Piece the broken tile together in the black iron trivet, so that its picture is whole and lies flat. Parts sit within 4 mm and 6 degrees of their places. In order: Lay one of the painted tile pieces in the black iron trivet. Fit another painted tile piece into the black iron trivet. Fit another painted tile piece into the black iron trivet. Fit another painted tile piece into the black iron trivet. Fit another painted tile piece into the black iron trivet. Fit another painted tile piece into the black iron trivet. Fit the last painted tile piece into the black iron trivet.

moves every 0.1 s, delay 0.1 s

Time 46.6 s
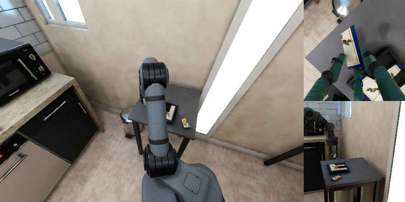C548 R496661398492598520528483595044e508559333

R519494508512457488500
R520497508508457486500
R518499506505457485500
R518500507505457484500
R518501506504457483500
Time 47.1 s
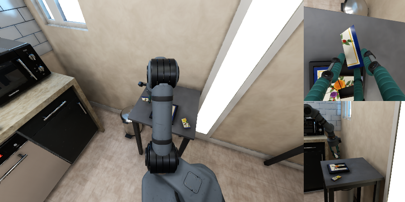C548 R506659401490594532448467579044e514554330

R518503505501457484500
R518506505496457484500
R518511505491459486500
R516515504486463488500
R512517502484473492500
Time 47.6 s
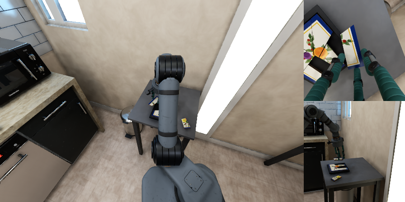C548 R516661404494597523402491515044e520556339

R507517501485483495500
R503512499490492498500
R500506499495498499500
R500502499
R499501499500500500500
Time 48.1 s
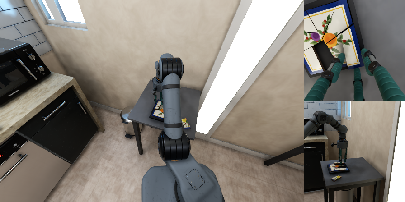C548 R520668404499600499401499487044e523566353

hold
R500499500
hold
hold
R500501500
R500502500
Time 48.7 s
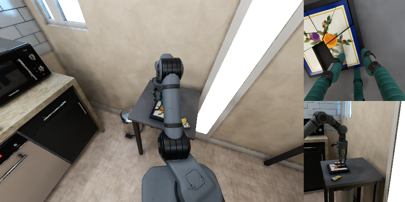C548 R520668404499600499401499487044e523566353

R500504500
R500504500500499500500
R500504500
R500504500
R500504500
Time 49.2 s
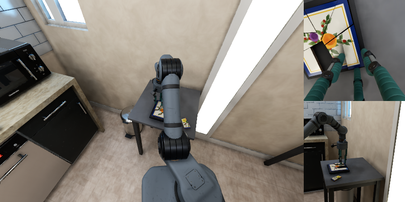C548 R520671405499600499401499486044e523567354

hold
hold
R500500499
hold
R500500500
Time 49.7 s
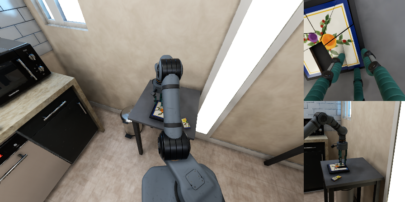C548 R520671404499600499401499486044e523568354

R500500500500500500510
R500500500500500500507
hold
hold
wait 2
R500496500
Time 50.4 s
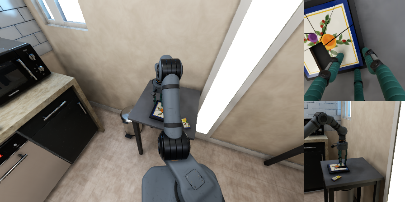C548 R520671404499600499401499486051e523568354

R501491500500500500506
R503487498503501500500
R506486494506503501500
R515487485510506502500
R525488476514509503500
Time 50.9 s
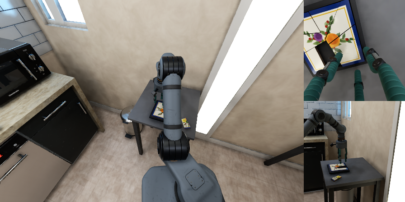C548 R522666403498600506401499489057e524563350

R533491468515511503500
R537493462513512502500e510477454
R538497460508513501500
R539499459503514500500
R540502459498514500500
